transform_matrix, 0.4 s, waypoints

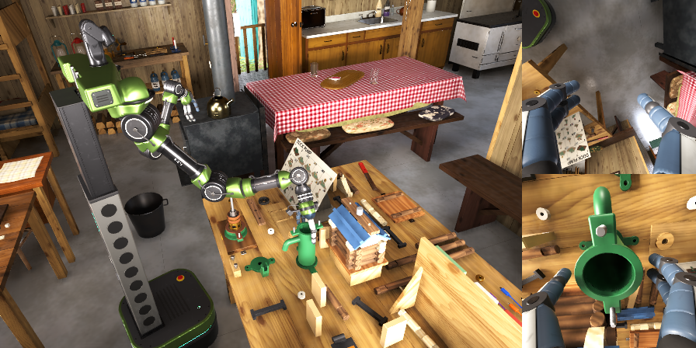R 529 -634 179, 0 0 -100, 28 96 0, 110, tips 0 -64 146, 12 63 146, -12 63 147. L 523 369 374, 28 0 -96, 70 69 20, 82, tips 0 50 145, 12 -49 146, -12 -49 147. Base. Camera -208 -1513 1190, 44 72 -54, 83 -56 -7
right matrix: -0.961 0.276 0.004 0.529 0.276 0.961 0.002 -0.634 -0.004 0.003 -1.000 0.179; gripper: 0.110; thumb: 0.000 -0.064 0.146; index: 0.012 0.063 0.146; middle: -0.012 0.063 0.147
left matrix: -0.659 0.696 0.284 0.523 0.725 0.688 -0.003 0.369 -0.197 0.204 -0.959 0.374; gripper: 0.082; thumb: 0.000 0.050 0.145; index: 0.012 -0.049 0.146; middle: -0.012 -0.049 0.147
base: 0.000 0.000 0.000

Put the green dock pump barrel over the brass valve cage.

right matrix: -0.961 0.276 0.006 0.529 0.276 0.961 0.000 -0.634 -0.006 0.002 -1.000 0.176; gripper: 0.099; thumb: 0.000 -0.056 0.146; index: 0.012 0.054 0.146; middle: -0.012 0.055 0.147
left matrix: -0.659 0.696 0.285 0.523 0.725 0.688 -0.003 0.369 -0.198 0.205 -0.959 0.374; middle: -0.012 -0.050 0.147
